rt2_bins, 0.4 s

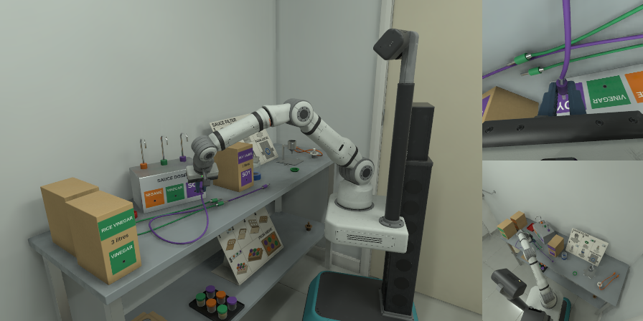R 630 341 909, 32 -42 -85, 79 61 0, 15. Base. Camera 91 1397 1370, 32 -90 -29, -95 -32 -4

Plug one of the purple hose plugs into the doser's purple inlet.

0 142 108 102 127 128 163 254 128 128 128
